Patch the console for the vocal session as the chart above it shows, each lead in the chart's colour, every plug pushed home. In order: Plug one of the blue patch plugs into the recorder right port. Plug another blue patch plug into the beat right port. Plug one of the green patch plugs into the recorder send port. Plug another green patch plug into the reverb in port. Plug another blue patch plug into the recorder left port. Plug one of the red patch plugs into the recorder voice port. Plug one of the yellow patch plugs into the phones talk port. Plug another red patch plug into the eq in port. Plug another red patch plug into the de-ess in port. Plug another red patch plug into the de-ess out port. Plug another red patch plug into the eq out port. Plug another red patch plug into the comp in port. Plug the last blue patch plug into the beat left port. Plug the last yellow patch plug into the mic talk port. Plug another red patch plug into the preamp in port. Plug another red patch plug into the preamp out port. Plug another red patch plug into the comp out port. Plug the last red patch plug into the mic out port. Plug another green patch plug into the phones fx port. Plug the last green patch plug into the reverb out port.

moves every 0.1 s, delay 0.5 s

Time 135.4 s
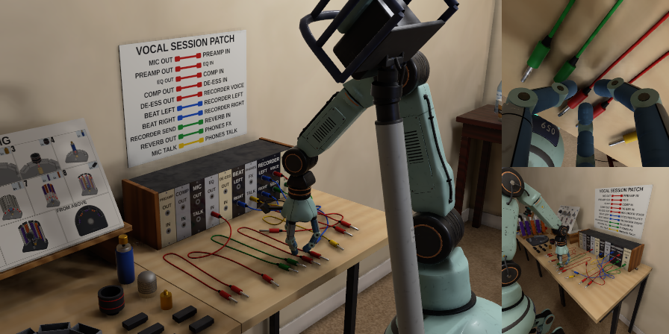C520 R529690608500600500553500585022t500481647i517510647m484510646e582565577

R512509497500499500500
R507510497
R503509499
R501507500
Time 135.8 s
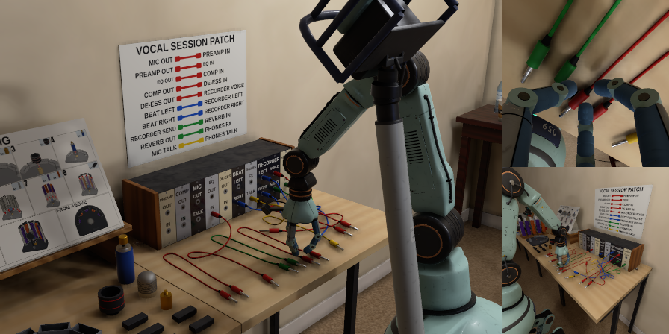C520 R530691608500600500553500585022t500481647i517510647m484510646e582565577

hold
hold
Rt500505500i496498500m504498500
hold
